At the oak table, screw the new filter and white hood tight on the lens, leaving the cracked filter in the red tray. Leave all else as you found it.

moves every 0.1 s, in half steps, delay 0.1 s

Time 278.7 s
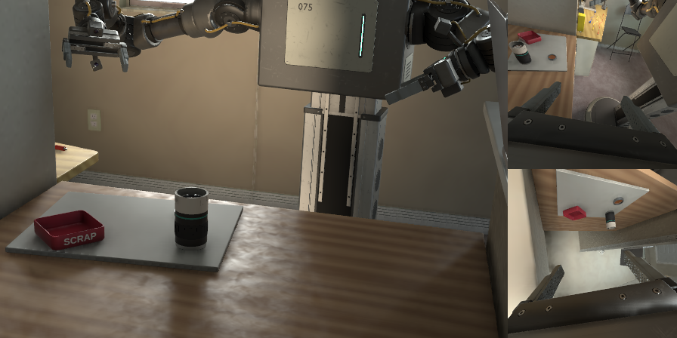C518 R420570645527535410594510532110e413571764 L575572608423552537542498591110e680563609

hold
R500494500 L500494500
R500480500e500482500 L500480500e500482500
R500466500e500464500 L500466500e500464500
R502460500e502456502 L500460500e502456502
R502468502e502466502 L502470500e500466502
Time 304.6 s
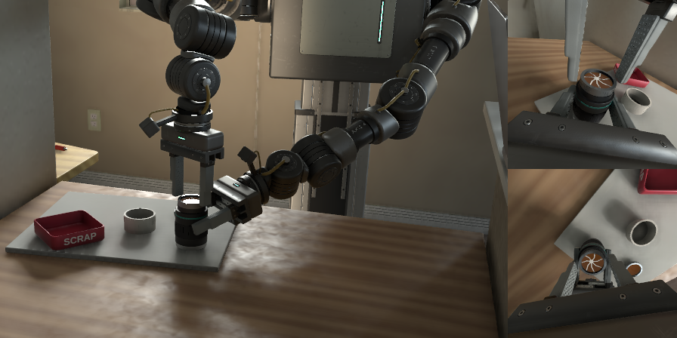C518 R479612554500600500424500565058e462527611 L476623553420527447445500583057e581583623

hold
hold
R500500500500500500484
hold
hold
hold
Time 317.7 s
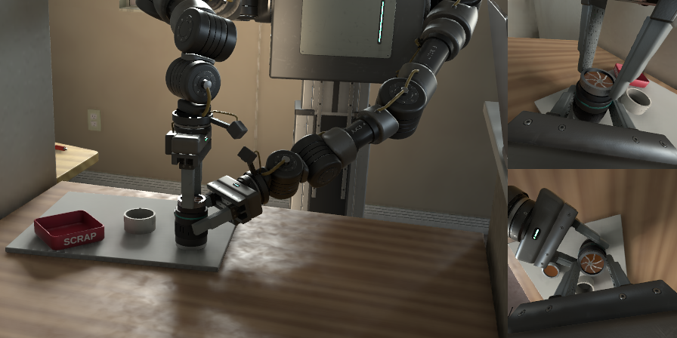C518 R479613555500600500486500401048e461527611 L476623553420528447444500583057e581583623

R500500498500470500500
R500500498500426500500
R500500498498392500500e504472502
R500500498498380500500
R500500498498378502500
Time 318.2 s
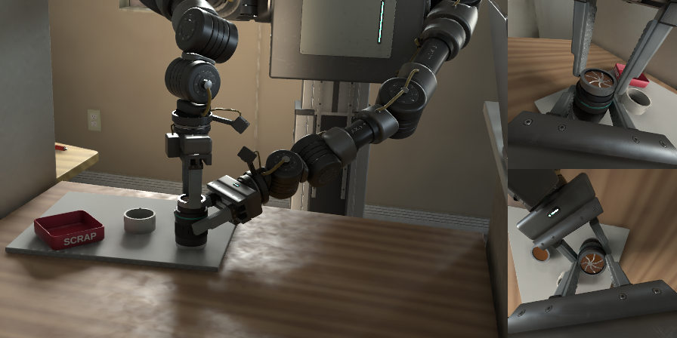C518 R479613555501600500537500407048e462524611 L476623553420528447445500583057e581583623

R498500498500378502500e506488500
R498500498500380500500e502496500
R498500498500380500500e498504500
R498500500498380500500e496506500
R500500500498380500500
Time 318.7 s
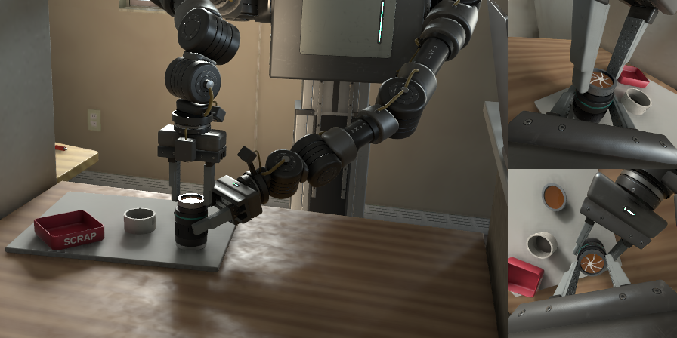C518 R479613555500600500599500486048e463521611 L476623553420528447444500583057e581582623

R498500500500380500500e500500500
R498500498500378500500e504502498
R498500498500378500500e498506500
R498500498498378500500
R498500498498380500500e500498500
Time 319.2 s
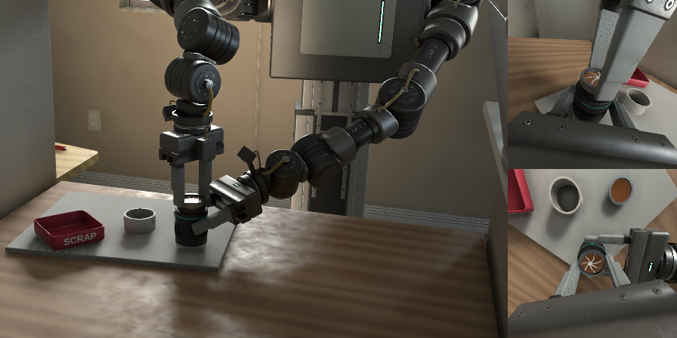C518 R479613555501600501561499579048e463522611 L476623553420528447444500583057e581582623

R498500498498380502500e498504500
R498498498498390502500
R498498498498406500500
R500496498500436500500
R500494498
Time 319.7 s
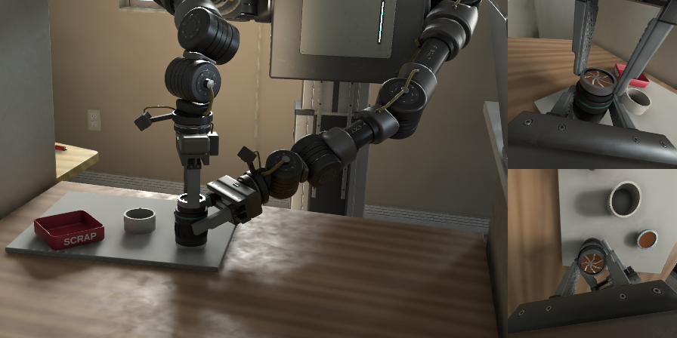C518 R479613555500600500475500597048e463520611 L476623553420528447445500583057e581583623

R500494500
R500496500498500500500
hold
R500498500
hold
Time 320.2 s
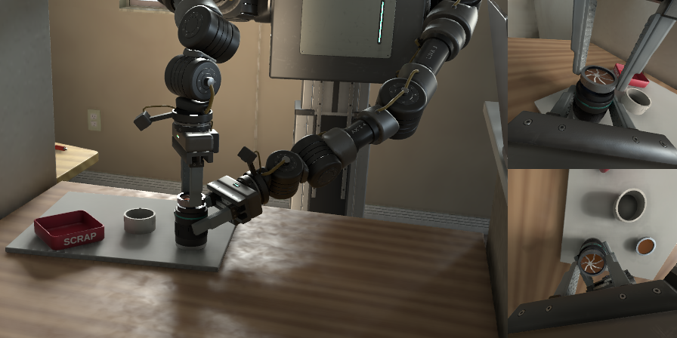C518 R479612555500600500468500595048e463519611 L476623553420527447445500583057e581583623

hold
R500498500
R500496502
R500492500
R496490500
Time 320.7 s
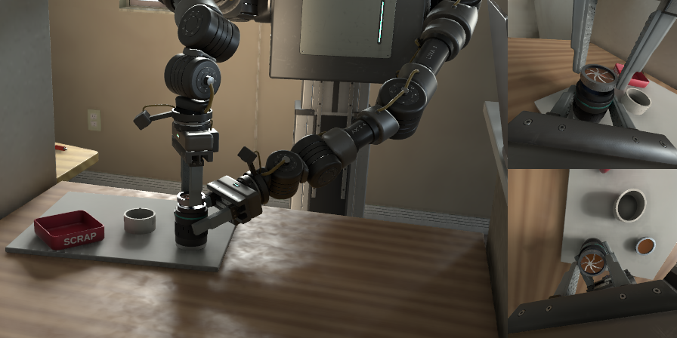C518 R479612555500600500468500595048e463519611 L476623553420527447445500583057e581583623

R484484500500502500500
R466482503500504500500
R430482505500512500500
R394488508500520500500
R368498508500526500500
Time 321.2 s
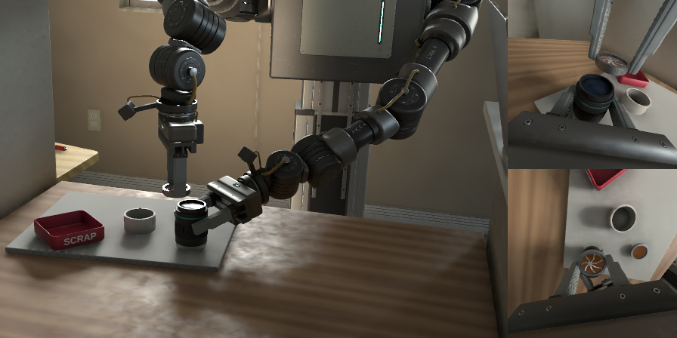C518 R469608555500600500473500596048e460517613 L476623553420527447445500583057e581583623

R362510508500530500500
R360524508500534502500
R366534506500534502500
R382546506500530502500
R404550505500520500500
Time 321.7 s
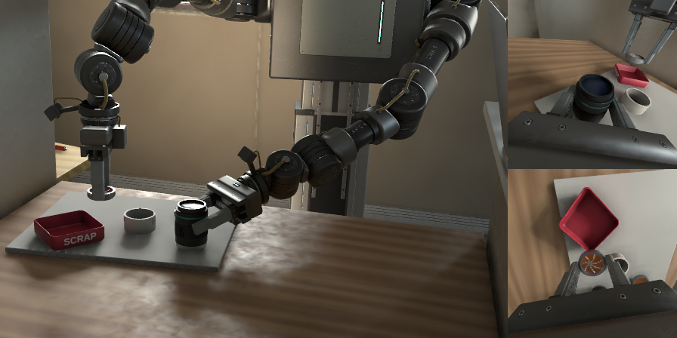C518 R435613557500600500500500600048e449523617 L476623553420527447445500583057e581583623

R436548505
R464540503500500502500
R486528500500496502500
R496518498500494500500
hold
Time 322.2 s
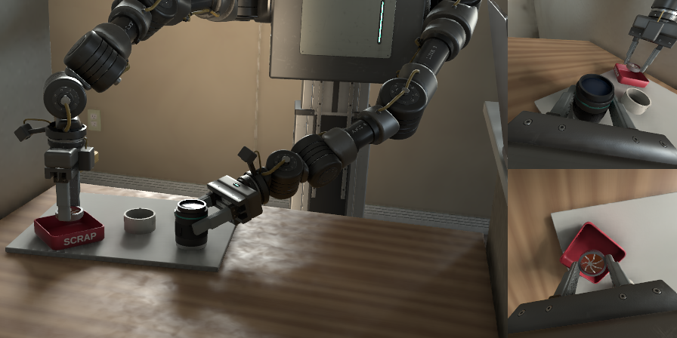C518 R424623558500600500504500600048e450535615 L476623553420527447445500583057e581583623

hold
hold
R500502502
R500508500
R498518500
R498526500
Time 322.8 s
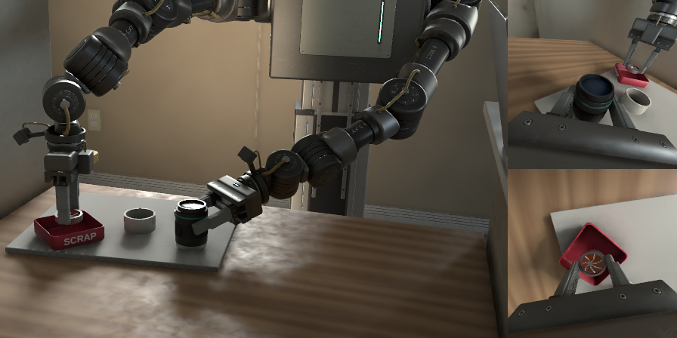C518 R423624558500600500503500600048e450537615 L476623553420527447445500583057e581583623

R498530502
R498530500
R498522500
R498516500
hold
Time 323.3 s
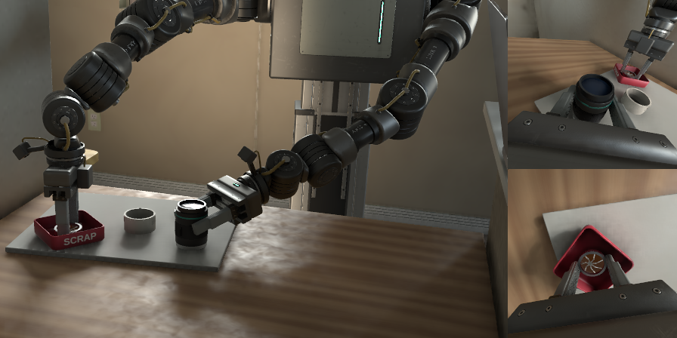C518 R423631558500600500503500600048e452543615 L476623553420528447445500583057e581583623

hold
hold
R500502500500500500510
R500502500500500500508
hold
hold
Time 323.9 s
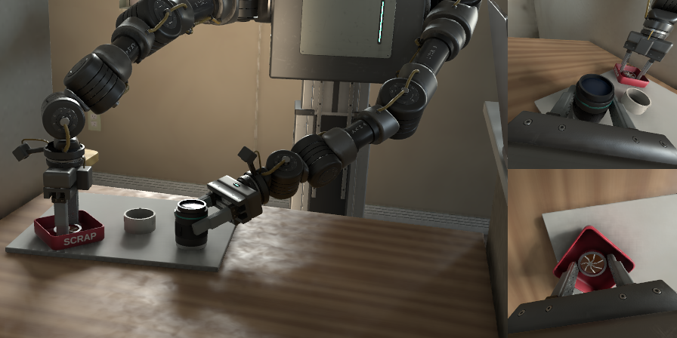C518 R423631558500600500503500600055e452544615 L476623553420527447445500583057e581583623

R500492500
R500480502
R500466500
R500456500
R504456502500504500500
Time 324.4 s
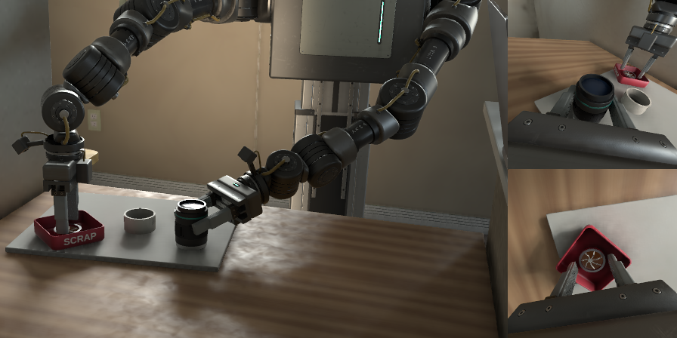C518 R423627558500600500503500600056e451540615 L476623553420527447445500583057e581583623

R512462508500512500500
R528470518500512500512
R550476531500502500500
R571478543500488500500
R585482551500476500500e449456541
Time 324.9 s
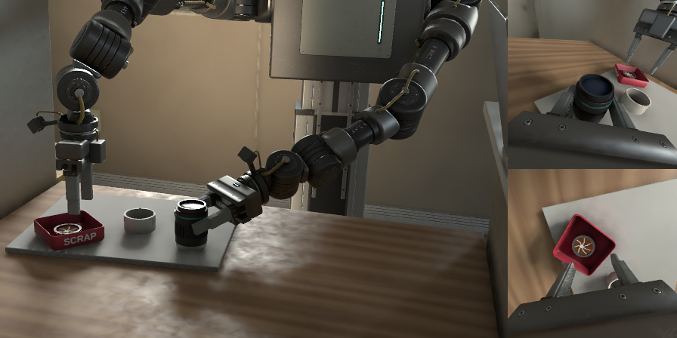C518 R430619562500600500507500600068e443529619 L476623553420527447445500583057e581583623

R597490557500468500500e459470535
R607498562502464500500
R611506564502464498500
R615514568502466498500
R607522566502470498500
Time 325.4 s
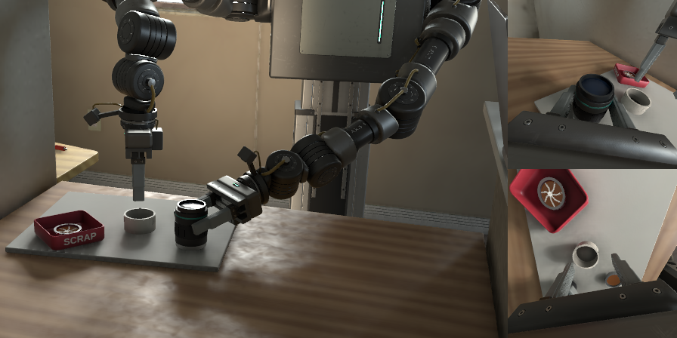C518 R455618577499600499480500598068e434521627 L476623553420527447445500583057e581583624

R597530559502476498500
R573536545502484498500
R546534529500494500500
R522526516500502500500
R510516506
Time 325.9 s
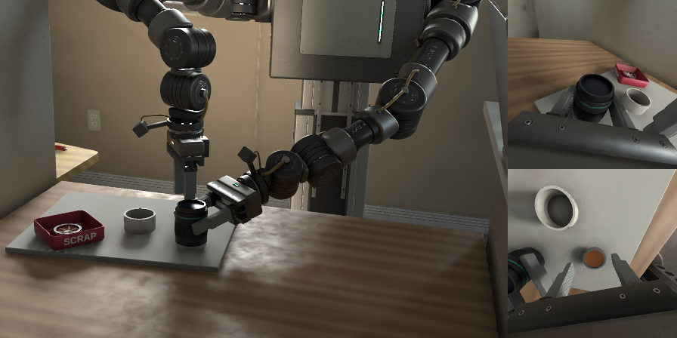C518 R473625588500600500466500594068e436523625 L476623553420527447445500583057e581583623

R504510502500504498500
hold
hold
hold
R500504500500500500490
R500512500
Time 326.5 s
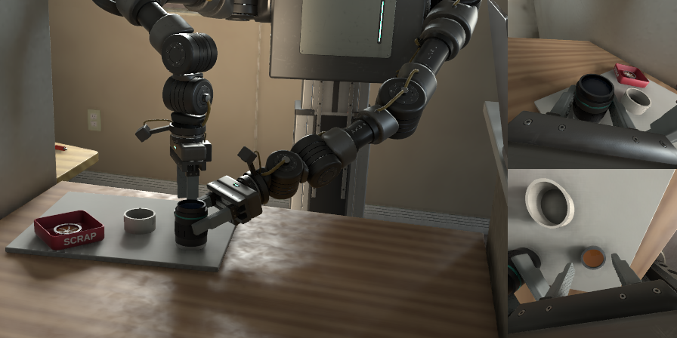C518 R474627588500600500468501595068e436525625 L476623553420527447445500583057e581583623

R500522502
R500526502
R500524502
R500516502
hold
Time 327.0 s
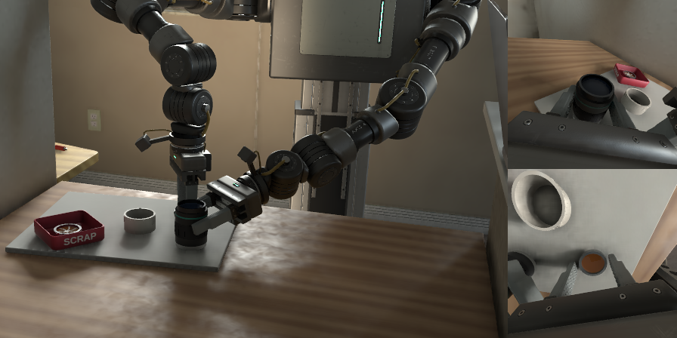C518 R474632588500600500468500595058e437528624 L476623553420527447445500583057e581583623

hold
hold
R500500500500500500484
hold
hold
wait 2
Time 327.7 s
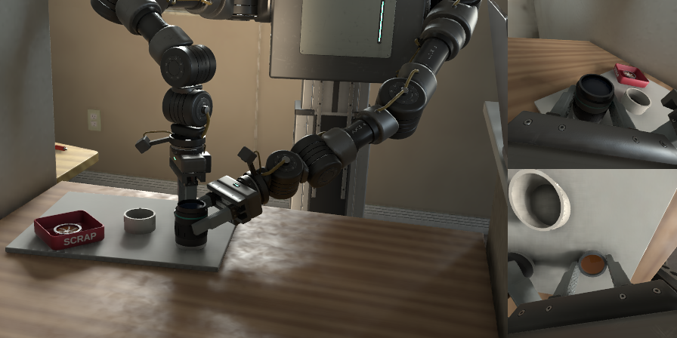C518 R474633588500600500468501595049e437529624 L476623553420527447445500583057e581583623

hold
R502500500500500500494
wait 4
R500490500
R500476500500498500500
R502450492500492500500
R504428480500486500500
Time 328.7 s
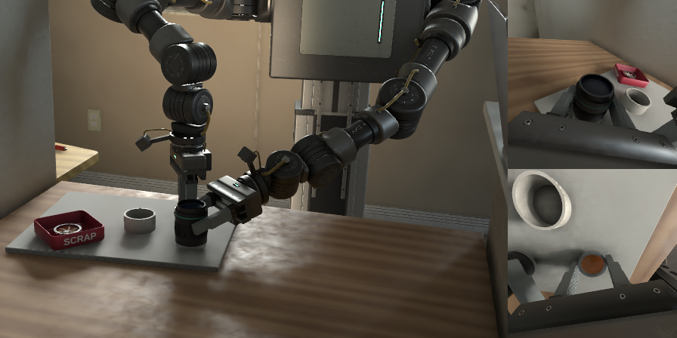C518 R474632588500600500468500595048e437528624 L476623553420527447445500583057e581583623

R505416456500486502500e526440492
R509418432502490502500
R515432408
R516450392500498500500
R516472392498498500500
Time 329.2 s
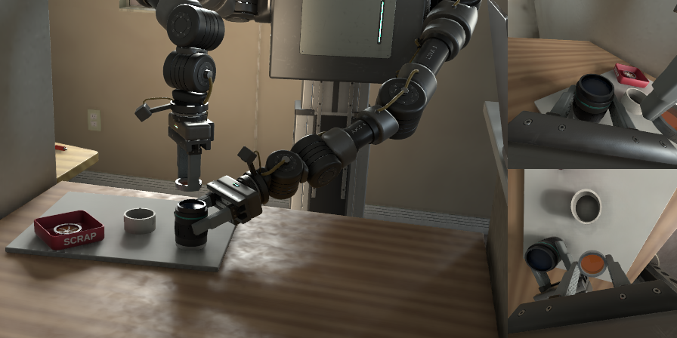C518 R476612576500600500459500591048e444516621 L476623553420527447444500583057e581583623

R515492404498496500500
R511506432498490500500
R505514460498486502500
R502514484500486500500
R500512496500488500500
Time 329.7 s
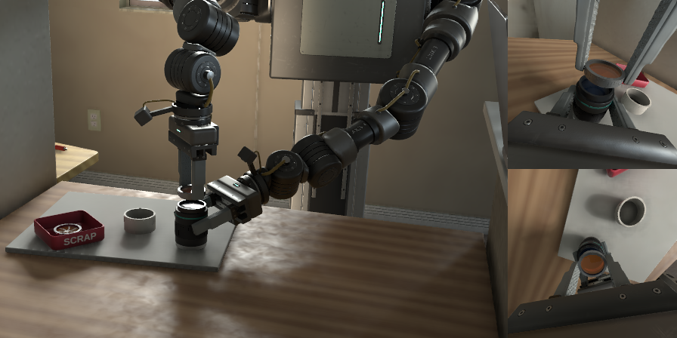C518 R479610555500600500454500589048e462518612 L476623553420527447445500583057e581583623

R500506500500492500500
hold
hold
R500500500
R500504500
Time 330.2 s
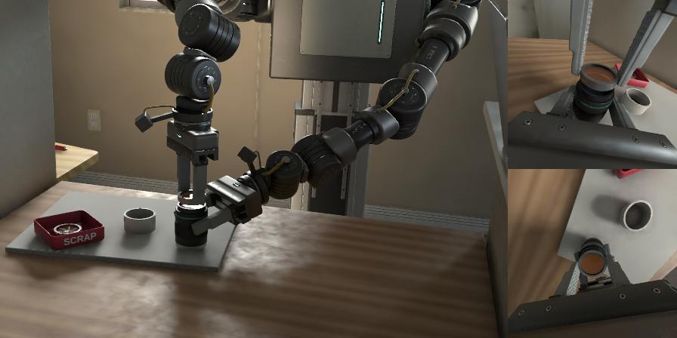C518 R479612554500600500449500586048e464519611 L476623553420527447445500583057e581583623

R500510500
R500512502
R500512500
R500506500
hold
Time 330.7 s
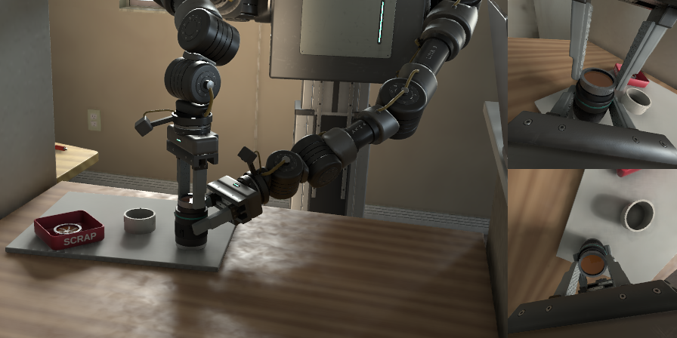C518 R479613555500600500449500586048e464520611 L476623553420527447445500583058e581583623

hold
R500506500500524500500
R500506500500550500500
R500506500500582500500
R500506500500606500500
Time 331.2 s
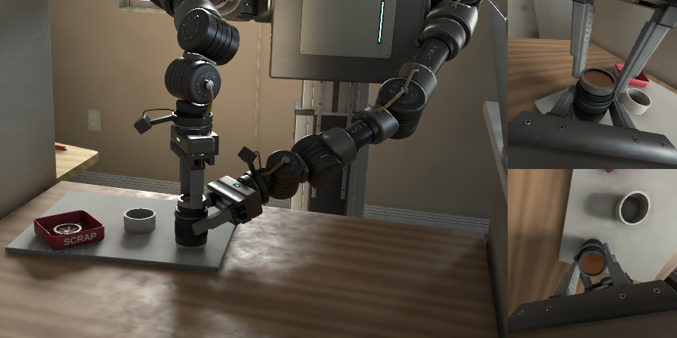C518 R479613555500600500468500595048e463521611 L476623553420527447445500583057e581583623

R500506500500618500500
R500506498500620500500
R500506498500622500500e500516498
R500506498500622500500e498504500
R500506498500622500500
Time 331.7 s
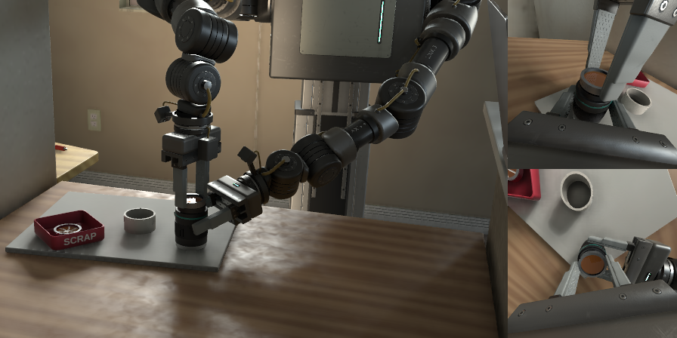C518 R479613555500600500563500577048e462526611 L476623553420528447445500583057e581582623

R500506498498622500500e494506502
R500504498498622500500e500502500
R500504498498622500500e500502500
R498504496500622500500e498500500
R498504496500622500500e500498500
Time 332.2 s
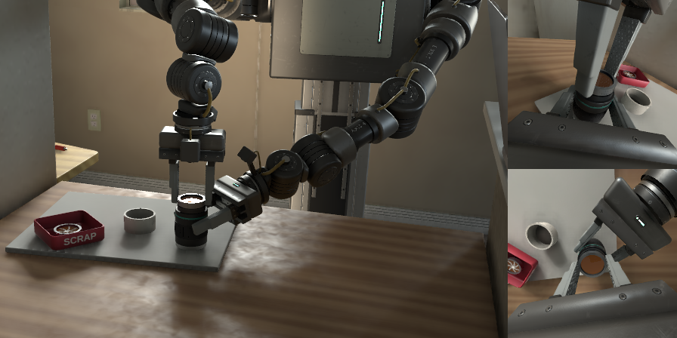C518 R479613555500600500599500485048e462527611 L476623553420528447444500583057e581582624

R498504496500622500500e498502500
R498504498498622500500e500506500
R498504498498622500500e494502502
R498504498498622500500e494500502
R498504498498622500500e500504500
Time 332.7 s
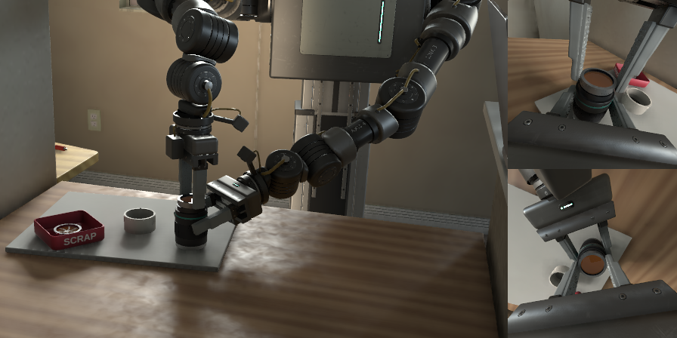C518 R479613555500600500537500407048e462526610 L476623553420528447445501583057e581582623

R496504498500622500500e498504500
R496504498498622500500e494502502
R496504498498622500500e494502502
R496504498498620500500e496500502
R496504498500624500500e498504500
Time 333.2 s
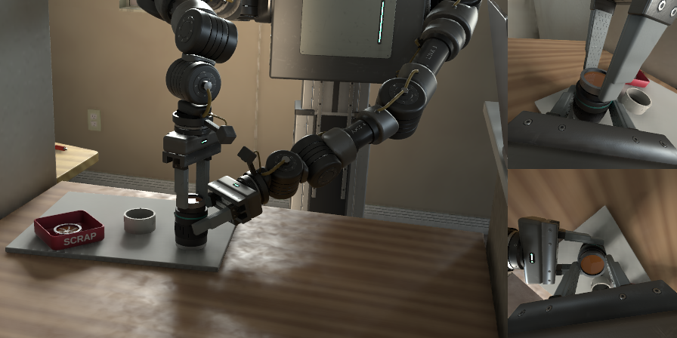C518 R479613555500600500440500420048e462527611 L476623553420527446445501583057e581583623

R496504500500624502500e498502500
R496502500500622502500e500498500
R498502500500622502500e498502500
R498502500500618500500e500504500
R498502500500600500500
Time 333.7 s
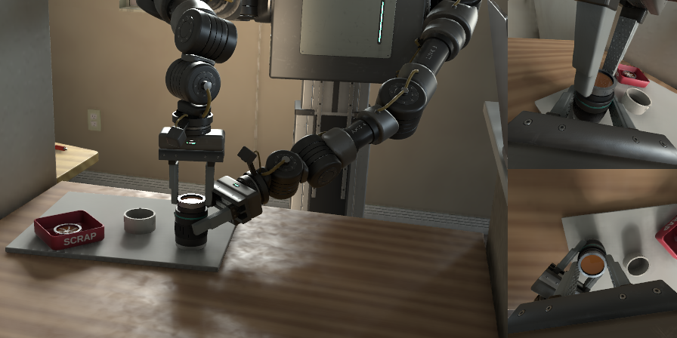C518 R479614554500600500401500512048e462527611 L476623553420527447445500583057e581583623

R498502500500574500500
R498502500500542500500
hold
hold
hold
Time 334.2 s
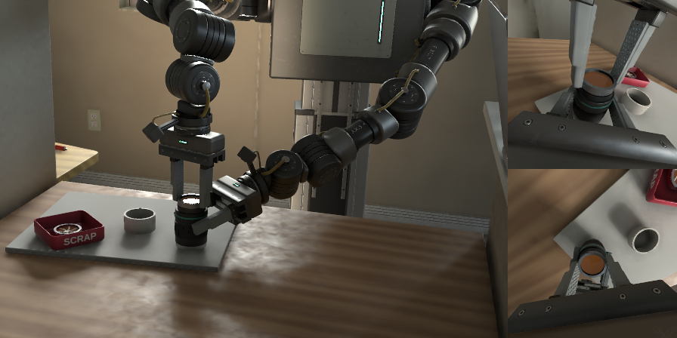C518 R479614554500600500416500554048e461528611 L476623553420528447445501583057e581583623

R500502500500500500510
R500502500500500500508
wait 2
R500498500500474500500
R500498500500430500500e504482500
R500498500500396500500
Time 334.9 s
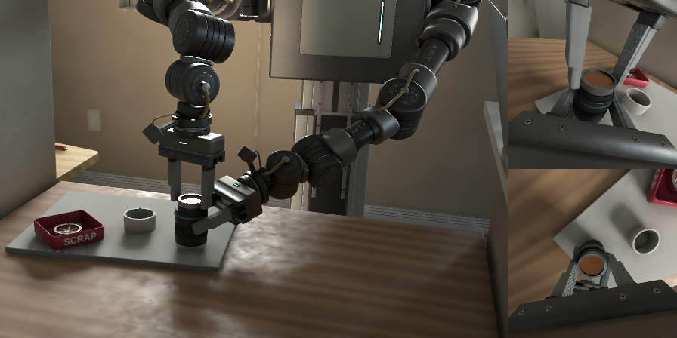C518 R479614554500600500413500549056e462528611 L476623553420527447445500583057e581583623

R500498502500382500500
R502500502500382500500
R500500500498380500500
R500500500500380500500
R500498500500380500500e504492500
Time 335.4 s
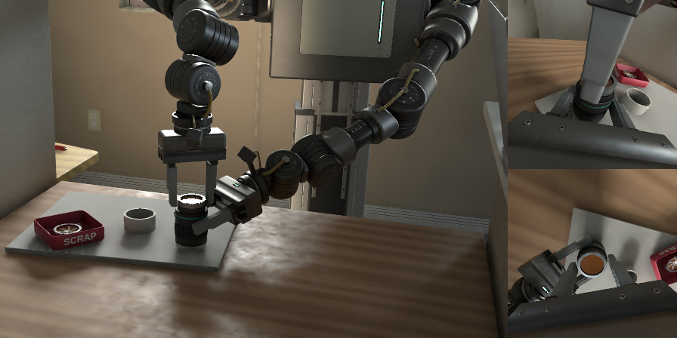C518 R479614555500600500410500456056e463523611 L476623553420527447445500583057e581583623

R500500500500380500500e500500500
R500500500500382500500e500500500
R500500500500380500500e500500500
R500500500500378500500e500502500
R500500500500380500500e500502500
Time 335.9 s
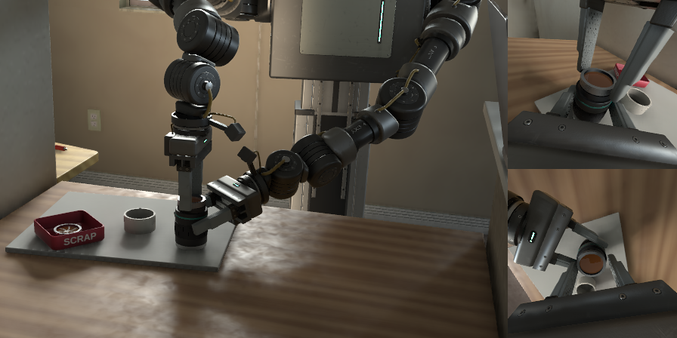C518 R479614554500600500481500402056e463522611 L476623553420528447445500583057e581583623

R500500500500380500500e496500502
R502498502498380500500e500496500
R502498502498382500500e498500500
R500500500500392500500
R498502500500414500500e498504500
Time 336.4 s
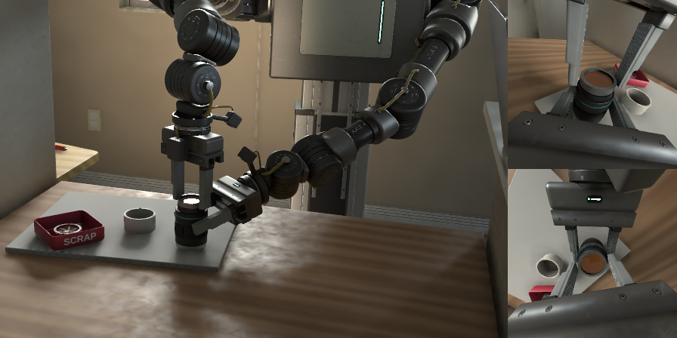C518 R479614555500600500581500441056e463522611 L476623553420527447445500583057e581583623

R500500500500444500500
R500498500500474500500
hold
R500500500
R502500502500500500486
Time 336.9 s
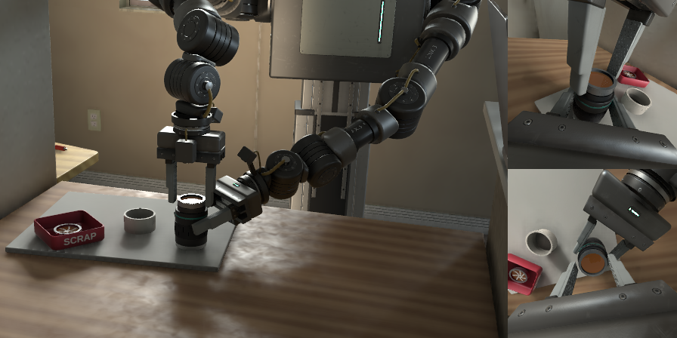C518 R479614554500600500598500481056e463522611 L476623553420527447445500583057e581582623

hold
R500500500
hold
hold
hold
R498500500500524500500
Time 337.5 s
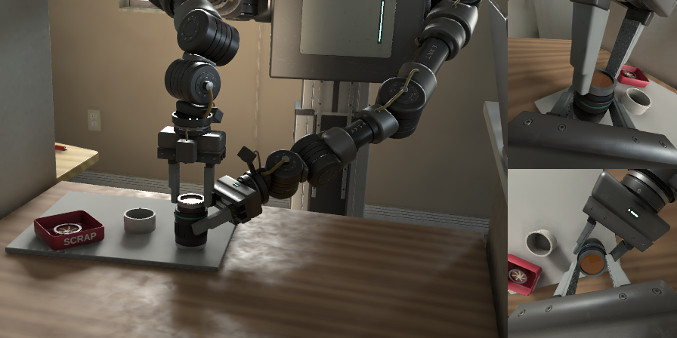C518 R479614555500600500598500481048e463522611 L476623553420528447445500583057e581582624

R498500500500568500500
R500500500500604502500
R500500500500618502500
R500500500500620500500e496516500
R500500500498620500500
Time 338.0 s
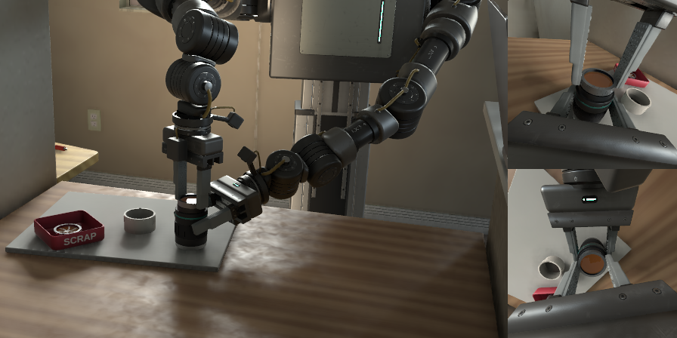C518 R479614555500600500563501422048e462526610 L476623553420527447445500583057e581582623

R500500498498620500500e500504500
R500500498500620500500e500496500
R500500498500618500500
R500500498498620500500e496500502
R500500498498620500500e496494502
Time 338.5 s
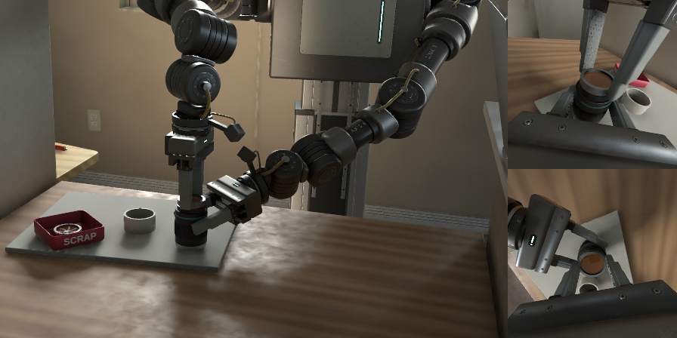C518 R479614555500600501476501403048e462527610 L476623553420528447445500583057e581582623

R500500498498620500500e496492502
R500500498500620500500e500498500
R500500498500620500500e500500500
R500500498500620500500e500500500
R500500498498622500500e500504500
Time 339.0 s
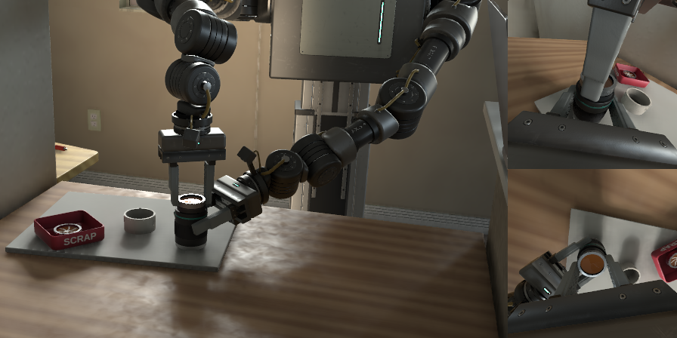C518 R479614555500600501402500481048e462527611 L476623553420528447445500583057e581583623

R498500498498608500500
R498500498498586500500
R498500498500556500510
R500500498500528500508
hold
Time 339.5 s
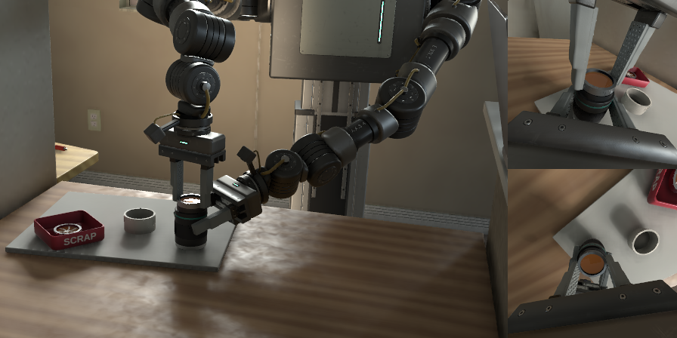C518 R479614555500600500414500550048e462529610 L476623553420528447445500583057e581582623

R500500500
R500500500500476500500
R500498500500436500500e498480502
R502498500500404500500
R502498500500390500500
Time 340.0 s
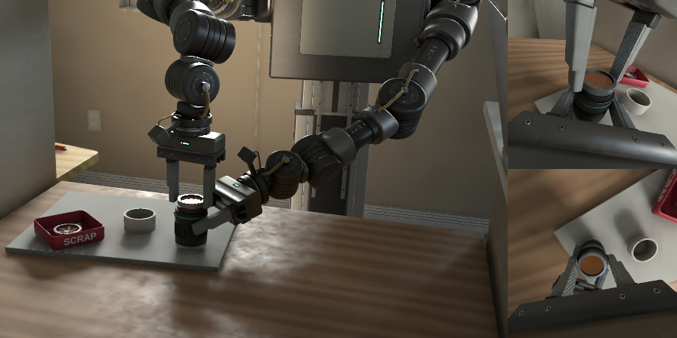C518 R479614554500600500404500530056e462528610 L476623553420527447445500583057e581583623

R502500502500388500500
R498500500500388500500
R500500500500390500500
R500498500498390500500
R500498500500388500500e498492502
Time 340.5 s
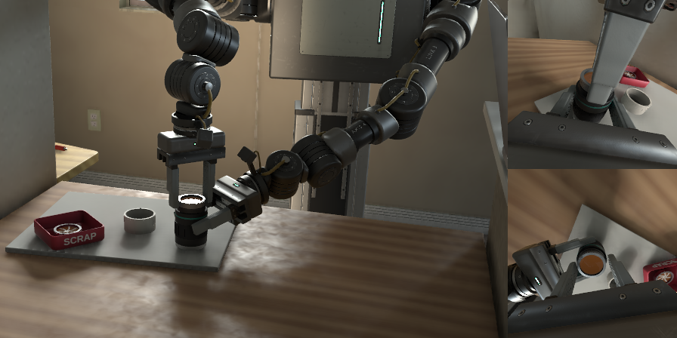C518 R479614554500600500421500439056e463523611 L476623553420527447445500583057e581583623

R500500502500388500500e498504500
R500500500500390500500
R500500500500388500500e500500500
R500498500500388500500e500500500
R500500500500388500500e498504500
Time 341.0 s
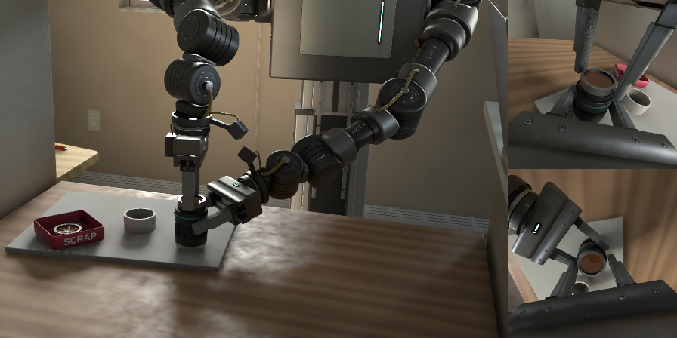C518 R479614554500600500505500400056e463522611 L476623553420527447445500583057e581583623

R500500500500388500500
R502500500500390500500e500500500
R502500500500390500500e500502500
R500500500500390500500e498506500
R500500500500400500500
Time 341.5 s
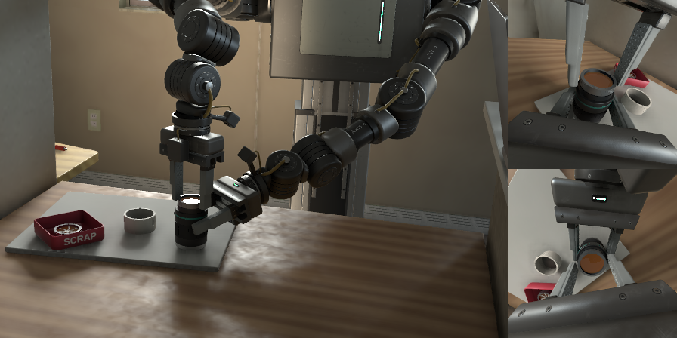C518 R479614554500600500584500446056e463522611 L476623553420527447445500583057e581583624

R500500502498416500500e498500500
R500500502498446500500
R500500500500474500500
hold
hold
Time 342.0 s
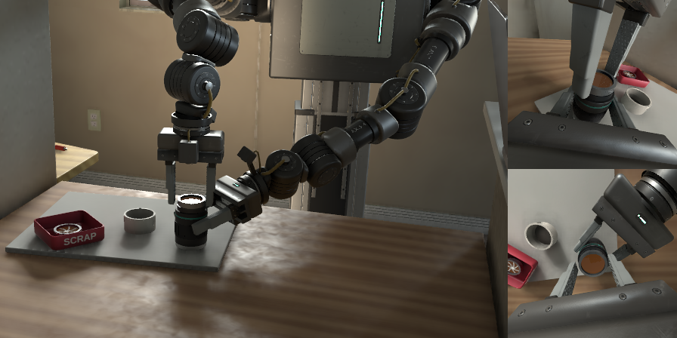C518 R479614554500600500600500495056e463522611 L476623553420528447444500583057e581583623

R502498502500502500486
R500500502
R500500500500500500500
hold
hold
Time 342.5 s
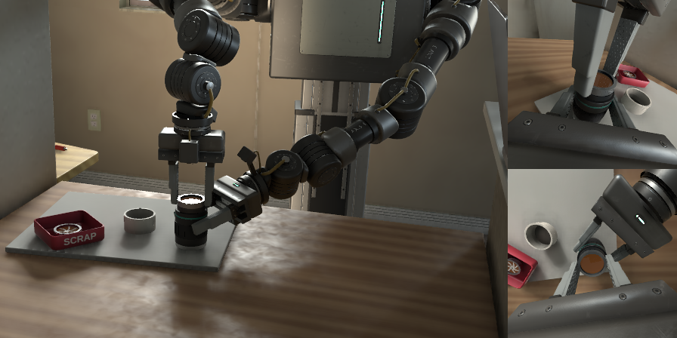C518 R479614555500600500600500495048e463522611 L476623553420527447445500583057e581582623

hold
R498500500500546500500
R500500500500594500500
R498500500500618500500
R500500500500620500500
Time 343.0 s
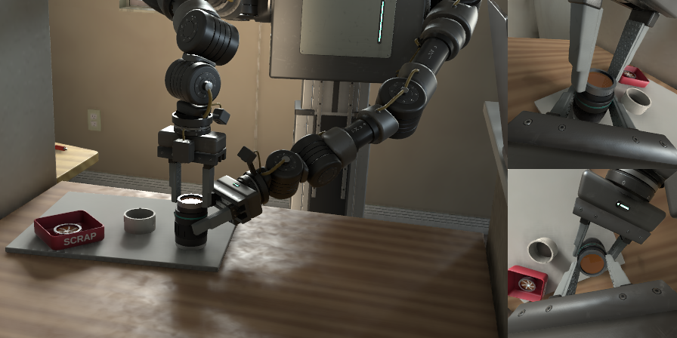C518 R479614555500600500590500456048e463524611 L476623553420528447445500583057e581582623

R500500500498622500500e492512502
R500500500498620500500e496498502
R500500500500622500500
R500500498500622500500e498500500
R500500498498620500500e500498500
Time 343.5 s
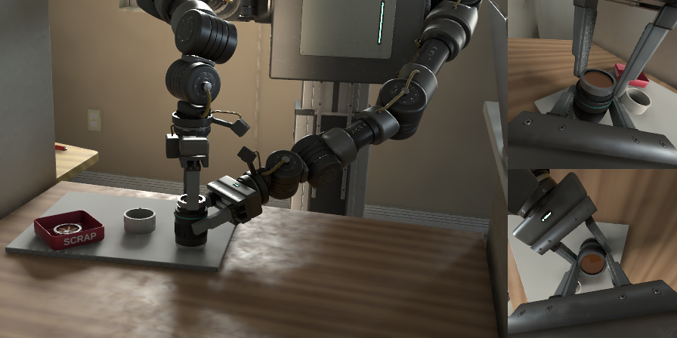C518 R479614555500600500518500402048e462527611 L476623553420527447445501583057e581583623

R500500498498620500500e496494502
R500500500498620500500e494502502
R500500498498620500500e494500502
R500500498500620500500e498502500
R500500498500620500500e500498500
